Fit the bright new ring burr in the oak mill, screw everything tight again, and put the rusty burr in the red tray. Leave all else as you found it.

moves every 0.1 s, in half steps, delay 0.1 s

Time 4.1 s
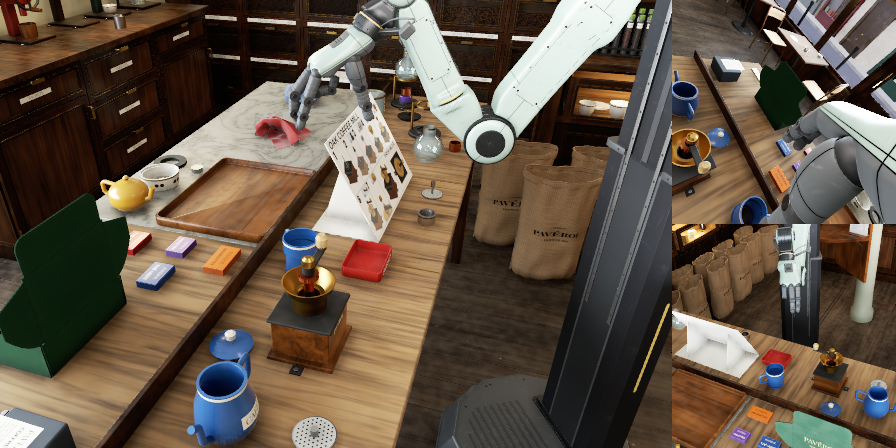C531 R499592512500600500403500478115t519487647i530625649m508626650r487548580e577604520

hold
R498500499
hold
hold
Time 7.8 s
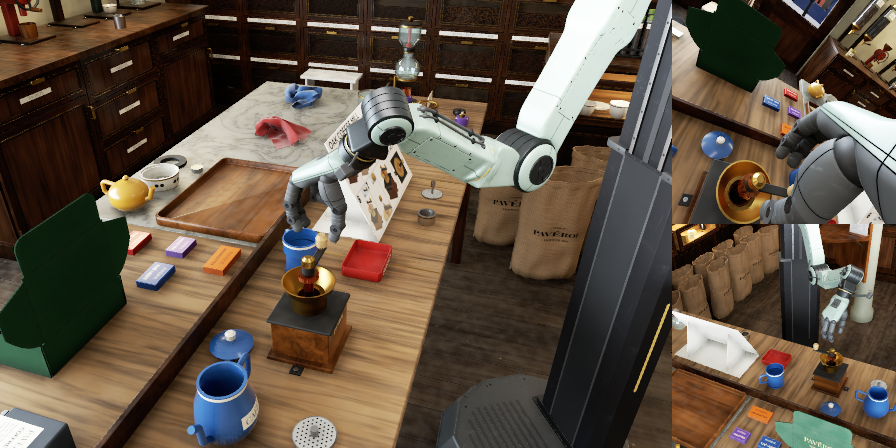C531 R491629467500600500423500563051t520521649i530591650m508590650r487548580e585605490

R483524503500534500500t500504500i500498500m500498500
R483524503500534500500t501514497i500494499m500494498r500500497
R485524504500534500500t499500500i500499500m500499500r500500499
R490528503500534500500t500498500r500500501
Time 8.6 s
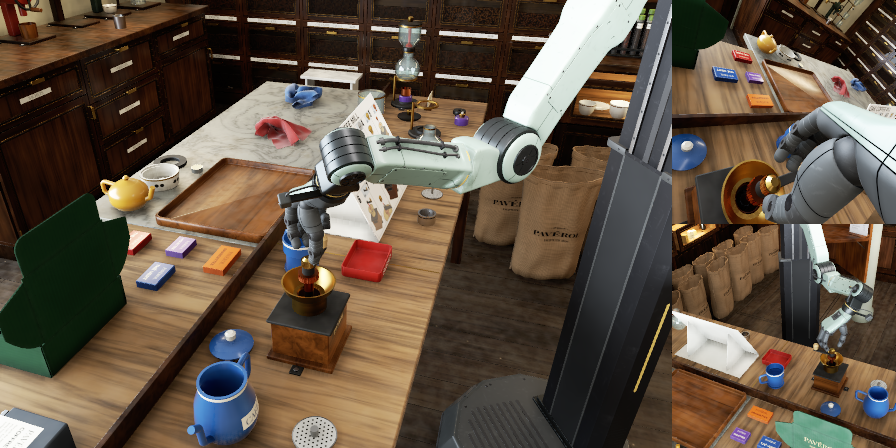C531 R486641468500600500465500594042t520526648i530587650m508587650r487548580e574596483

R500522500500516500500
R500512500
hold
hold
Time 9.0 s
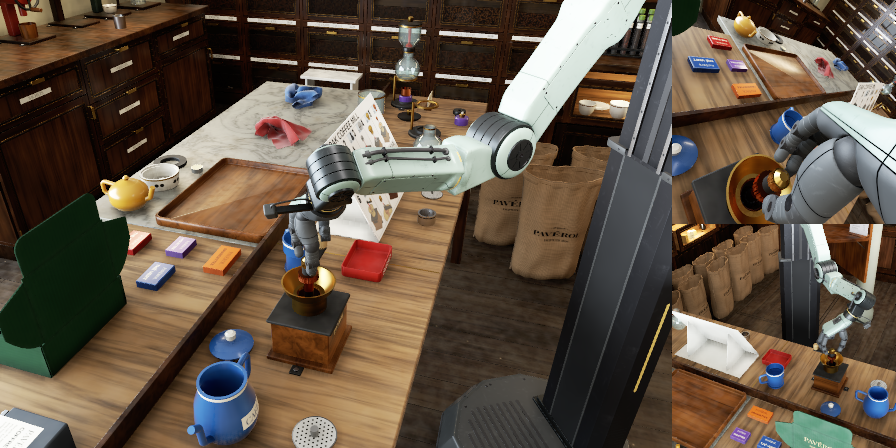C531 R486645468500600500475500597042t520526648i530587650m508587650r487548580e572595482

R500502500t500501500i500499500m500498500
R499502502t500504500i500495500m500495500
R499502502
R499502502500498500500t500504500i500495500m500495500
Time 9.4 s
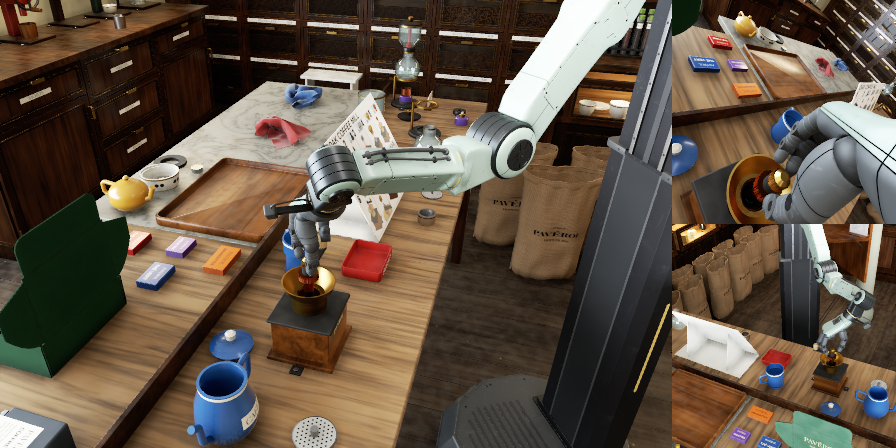C531 R486645468500600500475500597036t520528648i530583650m508583650r487548580e572595482

Rt500503500i500495500m500495500
Rt500503500i500495500m500495500
Rt500503500i500495500m500495500
R500500500500498500500t499503500i500495500m500495500
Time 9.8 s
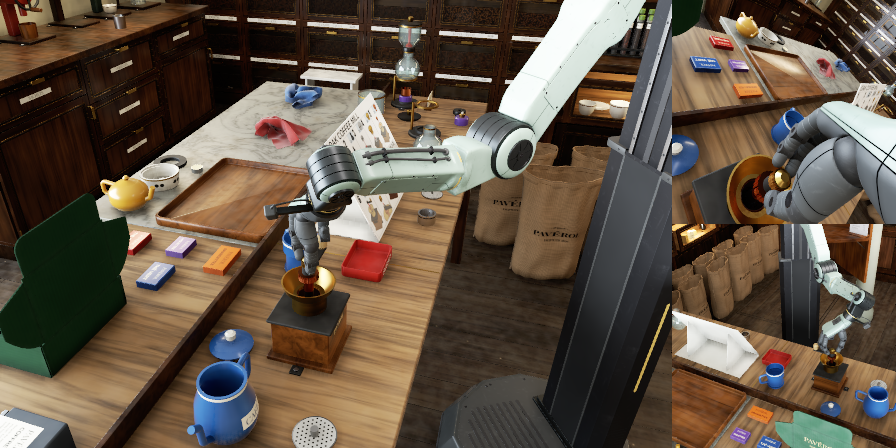C531 R486645468500600500474500597026t520532648i530577650m508577650r487548580e572595482

Rt499504500i500495500m500495500
Ri500495500m500498500
Rt500504500i500495500m500501500
Rt500502500i500499500m500498499
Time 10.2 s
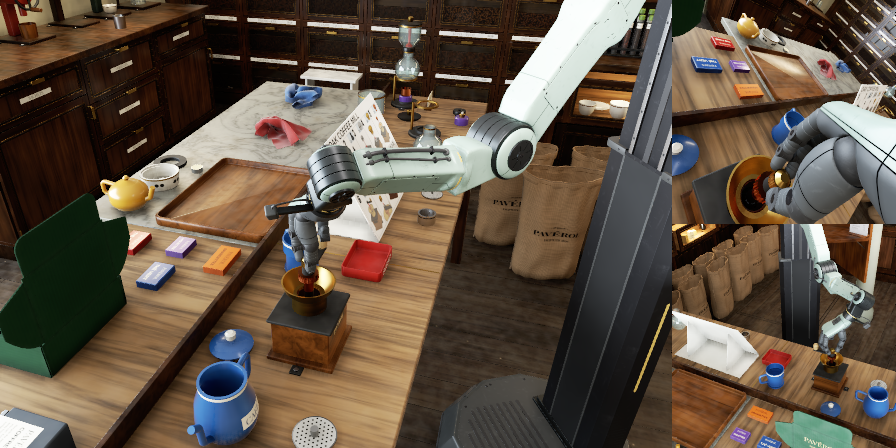C531 R486645468500600500473500596020t519535649i531573650m508575650r487548580e573595482

R500500500500498500500t501509498i499496498m500494498r500500497
R500500500500492500500t501510498m500493498r500500496
R500500500500466500500t501511497i499494498m500493498
R500500500500436500500t501512496m500493497r500500496
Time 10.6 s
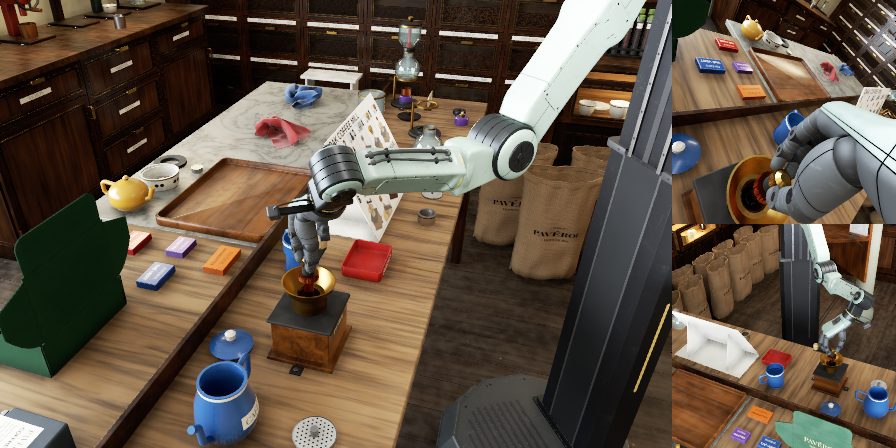C531 R486645468501600500462500593018t520536649i530572650m508574650r487548576e575598484

R502500501499422502500t501512496i499494498
R500500500499420502500t501515496i499493498m499492497r500500497
R500500500499422502500t500517495i499492497m499491496r500501497
R500500500499424502500r500501497
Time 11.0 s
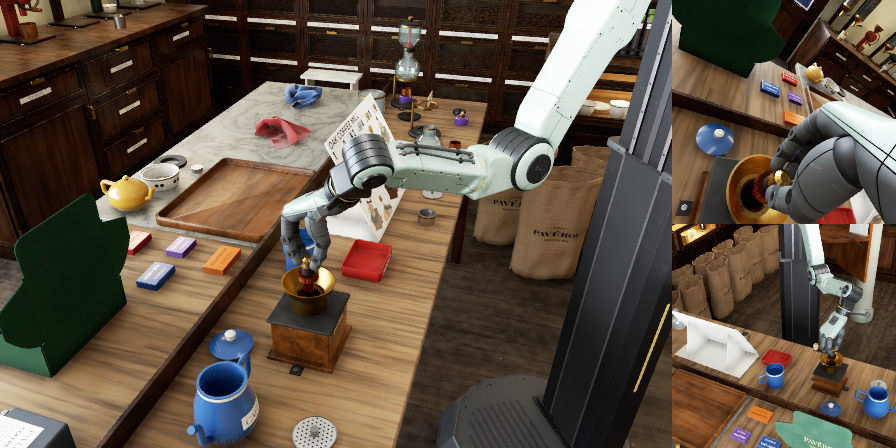C531 R486645468501600500417501556017t521537648i531572650m508573650r487549573e588607494

R500500500499426502500m500492497r500501497
R500498500500428500500r500501497
R499498502500430500500
R499500502499434502500
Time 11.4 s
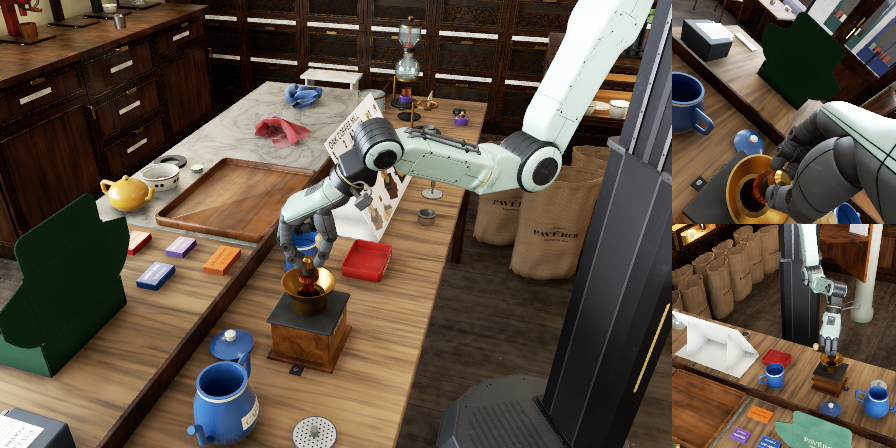C531 R486645468501600501400501504016t521536648i531572649m508572650r487550569e593611501

R499500502499436502500t499517495r500501498
R499500502500436500500
R499500502498434499500
R497500500498434499500
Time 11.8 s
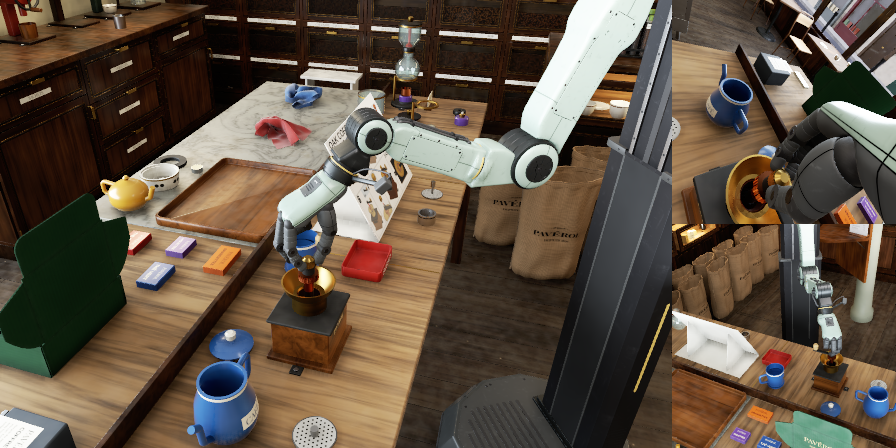C531 R486645468500600500410500456016t521537648i531572649m508572650r487551567e592611506

R497500500498432499500
R499500502498430499500
R497500500500428500500
R497500500501426498500
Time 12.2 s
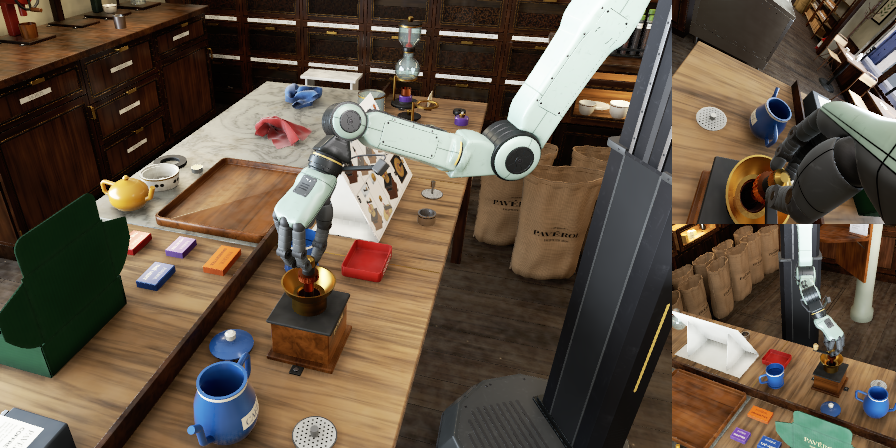C531 R486645468499600500445500417016t521536648i531571649m508572650r487551567e582607508

R497500500500422497500
R497500500500420497500t498517495m500493497r500501500
R497500500501420498500
R497500500501422498500
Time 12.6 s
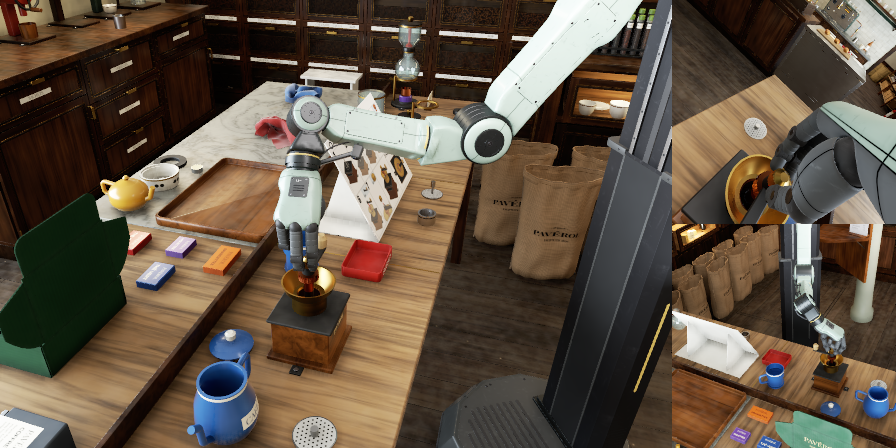C531 R486645468499600500509500400016t521537648i531572649m508572650r487552567e566597508

R497498500500428497500
R497498500500434497500
R498498499501440498500
R498498499503450500500t497516495
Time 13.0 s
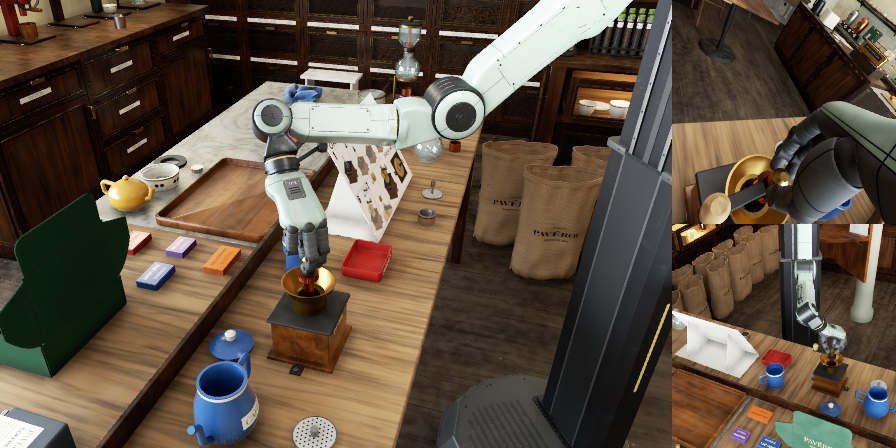C531 R486645468499600499550499413016t521537648i531572649m508573650r487552567e552582505

R498498499501472498500
R498498499501492498500
hold
hold
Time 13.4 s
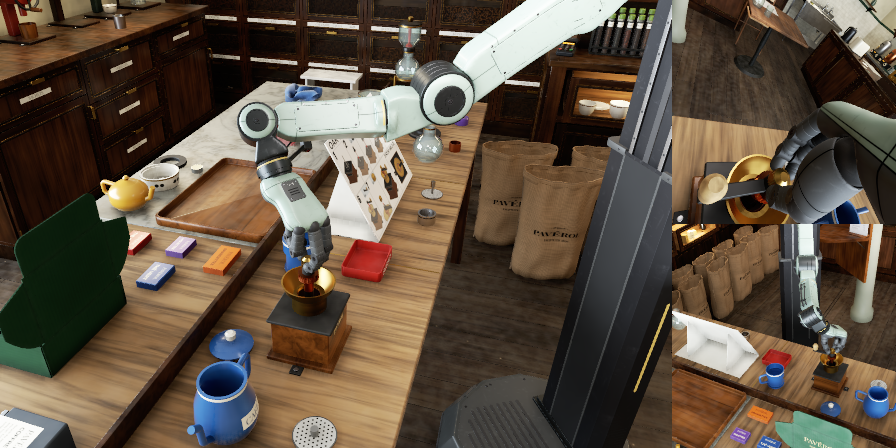C531 R486645468500600499560499420016t521537648i531572649m508573650r487552567e548578503

Rt498510497i499495499m500495498
Rt500502500i500499500m500499500
R498500499503502500500t500499500i500501500m500501500
R498500499503506500500
R500500500501524498500t500499500i500501500m500501500
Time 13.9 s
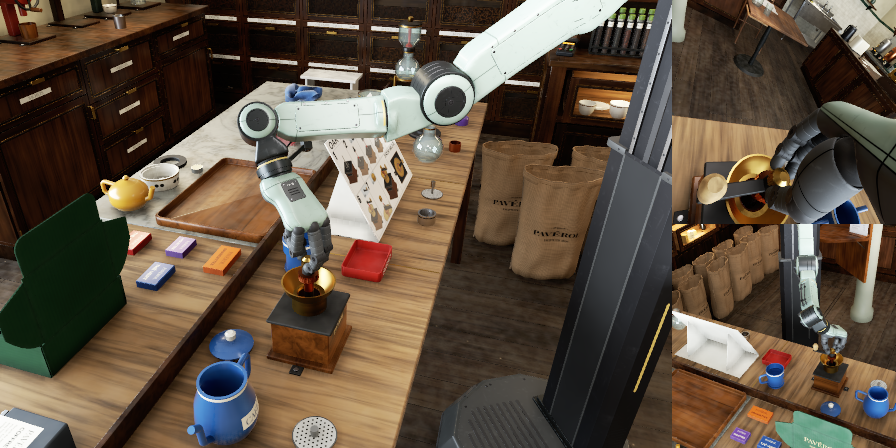C531 R486645468499600500558500419020t521535648i532574650m508574650r487552567e549578503

R500500500501546498500t500499500
R502500501500558500500t500496500i500503500m500504500
R502500501500564500500t500494500i499507500m500507500r500498505
R502500501500570500500t499495500r500498506
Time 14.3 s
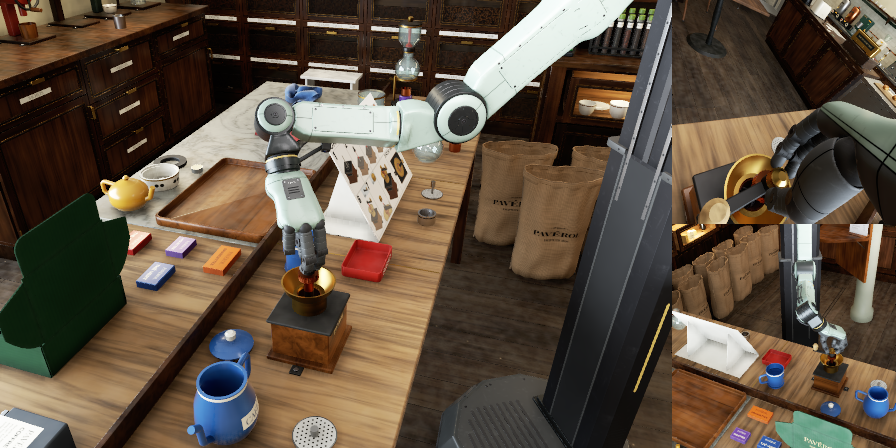C531 R486645468500600500521500402027t521532648i532577650m508578650r487552568e560591507

R501502498500576500500t499499500i499504500r500499506
R503502500500578500500r500499507
R502502501500578500500r500499506
R500500500499578502500r500498505
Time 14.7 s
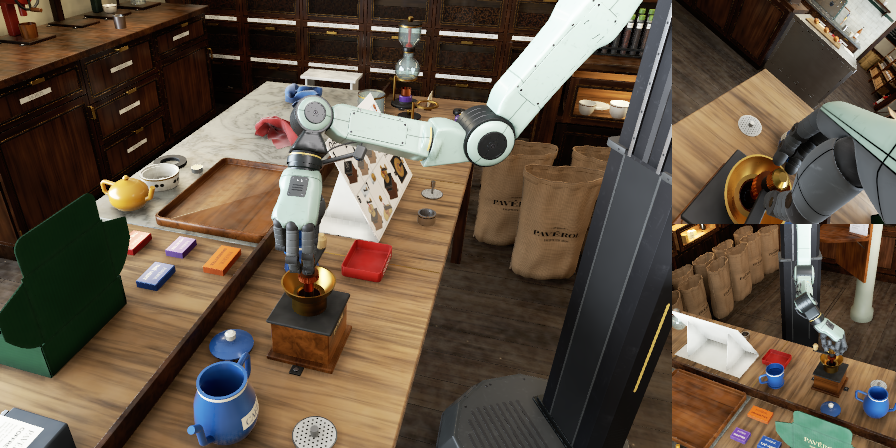C531 R486645468500600500463500407032t520530648i531581650m508581650r487549577e576603509

R501500498499576502500
R501502498500572500500
R500502500502568501500r500500501
R500502500502566501500
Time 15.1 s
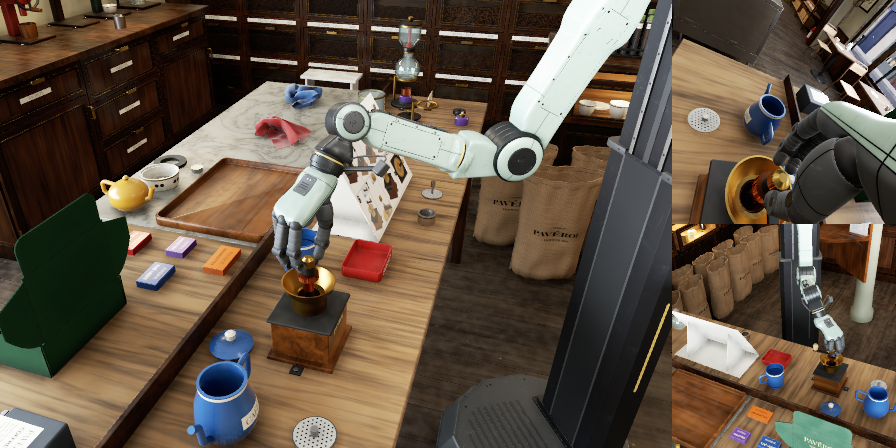C531 R486645468500600499416500446032t520531648i531581650m508581650r487548580e589610507

R500502500500566500500
R500502500501564498500
R501502498503564500500
R501502498503566500500
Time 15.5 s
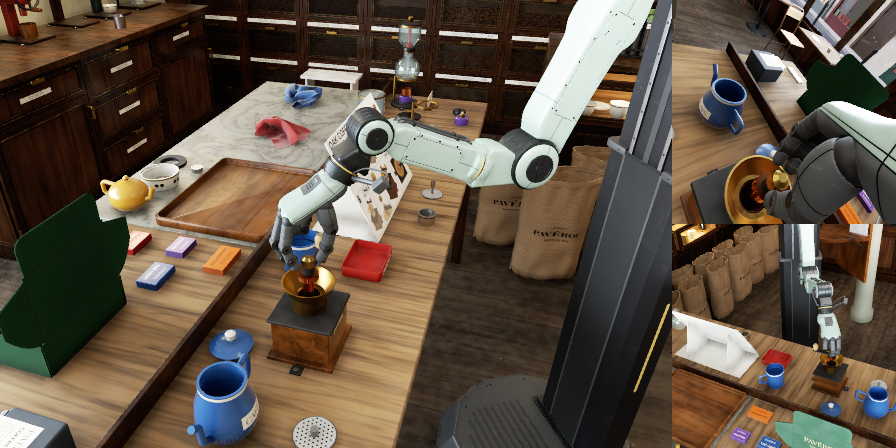C531 R486645468500600499401500486032t520531648i531581650m508581650r487548580e594612504

R500502497503566500500
R498502499503566500500
R500502500503568500500
R500500500501572498500
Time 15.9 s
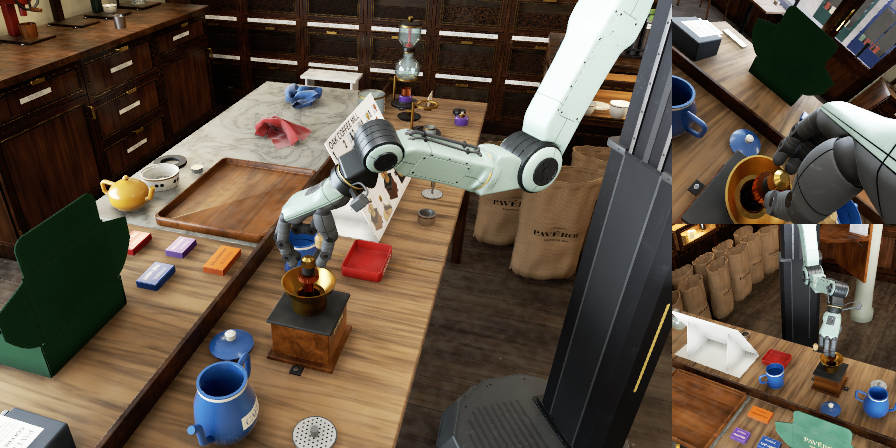C531 R486645468500600499407500536032t520531648i531581650m508581650r487548580e591610497

R501500498501576498500
R500500497501580498500
R498502499501582498500
R500500500502580497500
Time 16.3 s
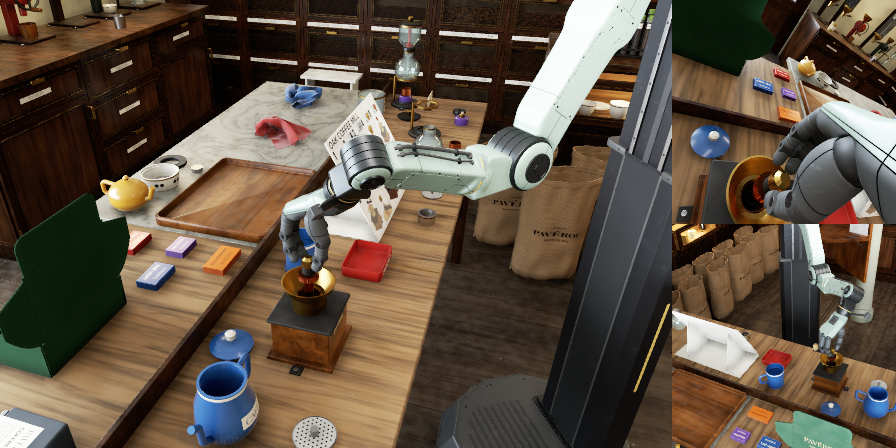C531 R486646468499600499450500587032t520531648i531581650m508582650r487548580e581602488

R500498500502578497500
R500498500501554498500
hold
hold
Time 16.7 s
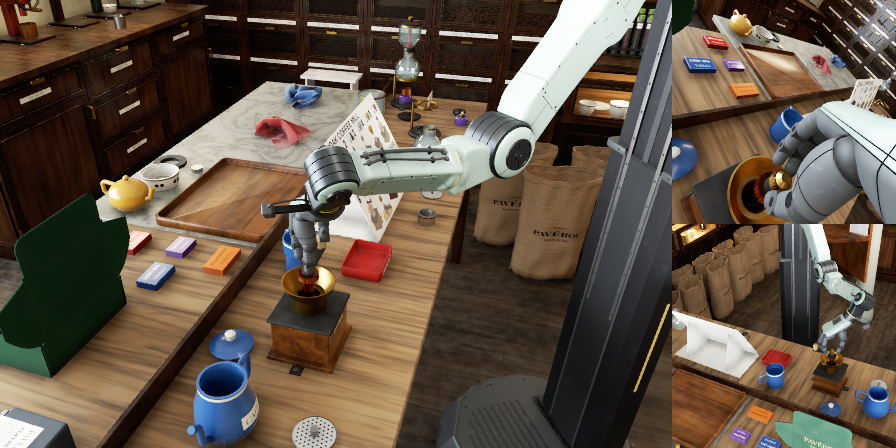C531 R486646468499600500479500598032t520531648i531581650m508581650r487548580e571594482

R503498500501500498500
hold
hold
hold
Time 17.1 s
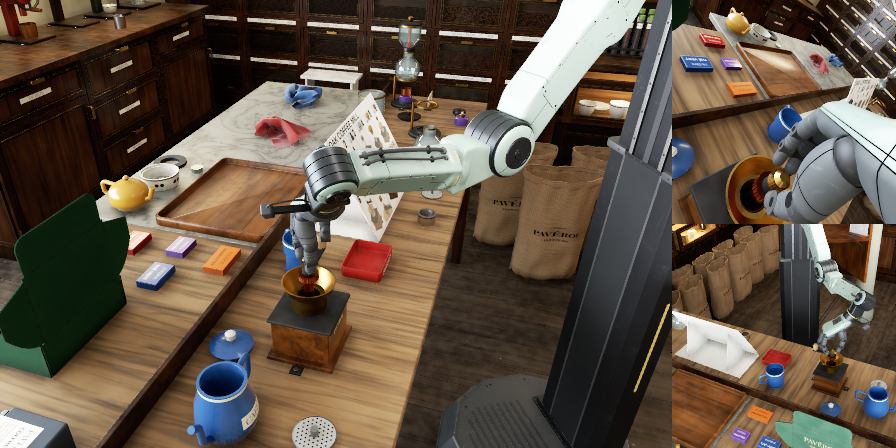C531 R486645468500600500479500598032t520531648i531581650m508581650r487548580e571594482

hold
Rt500502500i500497500m500496500
Rt500504500i500495500m500494500
R500500500500498500500t500504500i500495500
Rt500504500i500495500m500494500
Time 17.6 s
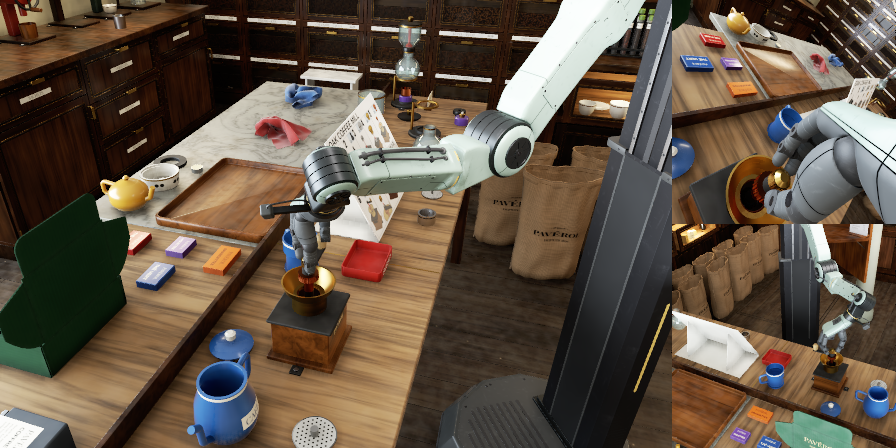C531 R486645468500600500479500598026t520533648i531578650m508577650r487548580e571594482

Rt500504500i500495500m500494500
Ri500495500m500494500
Rt500499500i500494500m500500499
R500500500500498500500t500503499i500498499m499497498
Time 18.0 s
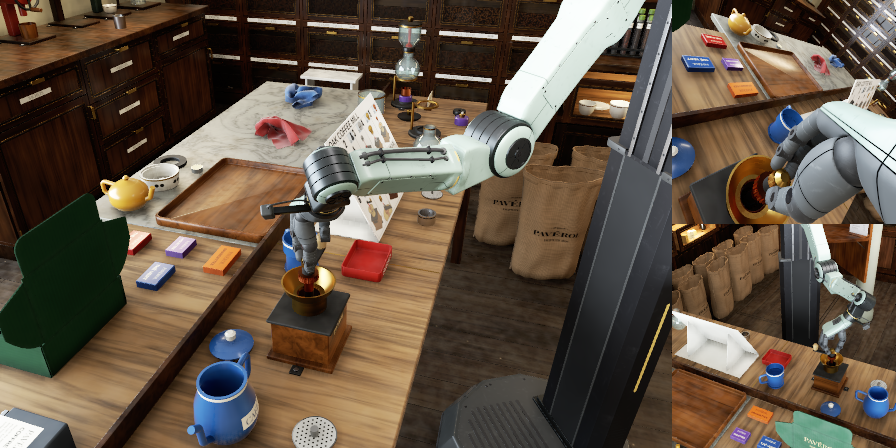C531 R486645468500600500479500598019t520535649i531573650m509573651r487548580e571594482

Rt500509497i499497498m499494497r500500498
R498500499500494500500t501513497i499496498m499493498r500500496
R500500500500466500500m500494498
R500500500497436500500t501511498r500500496
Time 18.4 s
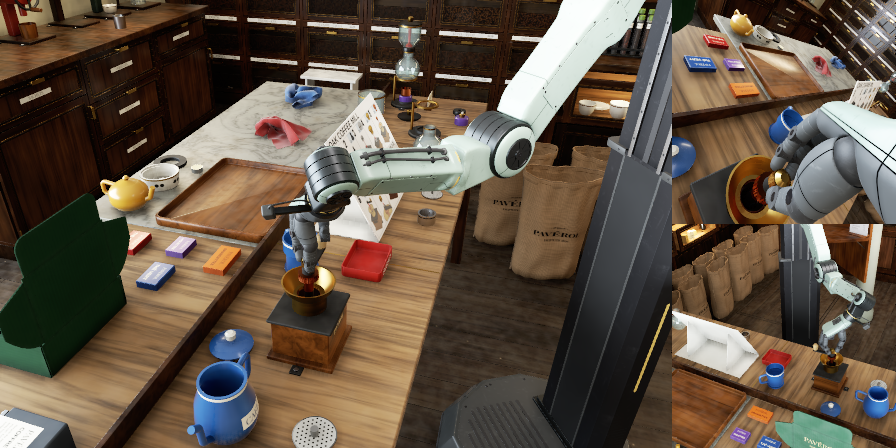C531 R486645468500600500473500596017t520536648i531572650m508573650r487548577e574596483

R500500500499422502500r500500497
R500500500500420500500t500512497i499494498m500493497r500500497
R500500500500422500500t500514496i499493498m500492497r500500497
R500500500499424502500t500515496r500501497
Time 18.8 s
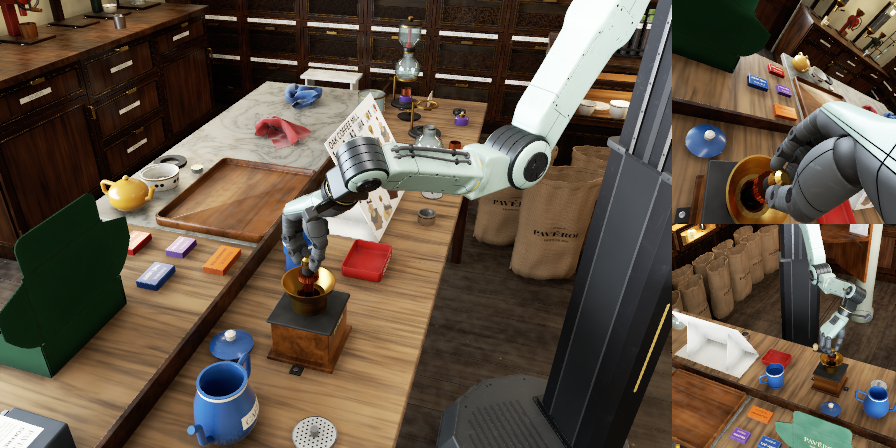C531 R486645468501600500425501566017t521536649i531572650m508572650r487548573e587607493

R500500500499426502500r500501497
R499500502499430502500r500501497
R499500502499432502500
R499500502500432500500r500501498
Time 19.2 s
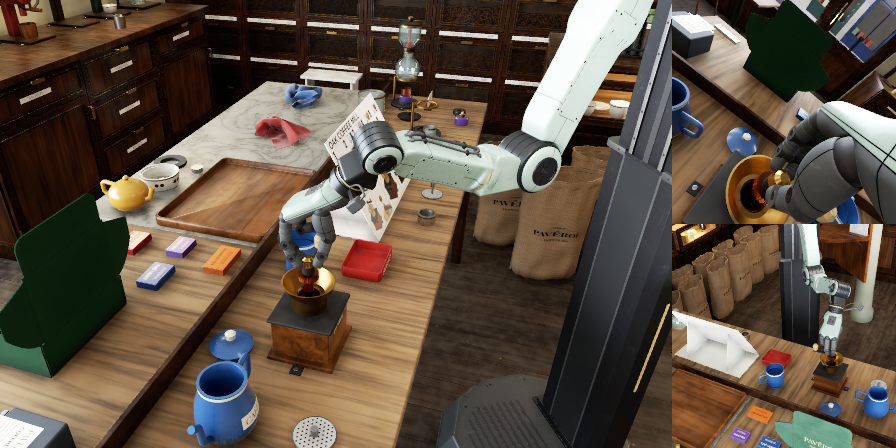C531 R486645468500600500401500516017t521536649i531572650m508572650r487549570e593611501

R499500502500434500500
R499500502498434499500
R499500502498434499500t499515495r500502499
R499500502498434499500
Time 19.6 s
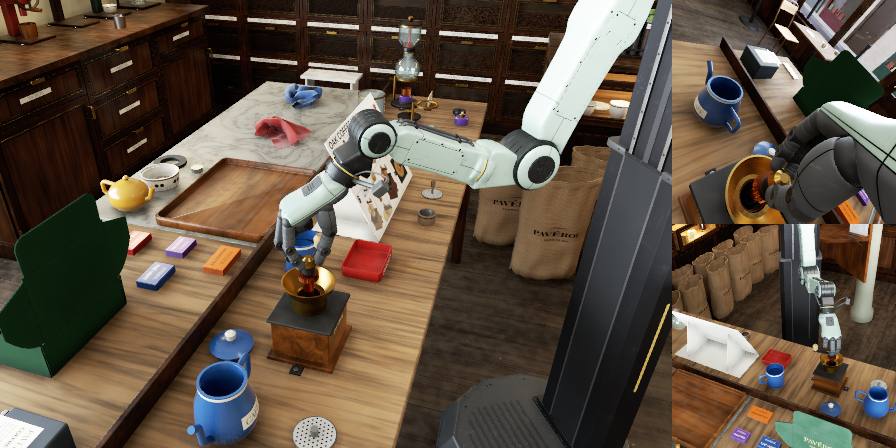C531 R486645468500600501406500466017t521536649i531572650m508572650r487550568e592611505

R499500502498434499500
R499500502500432500500
R499500502500430500500
R499500502500428497500
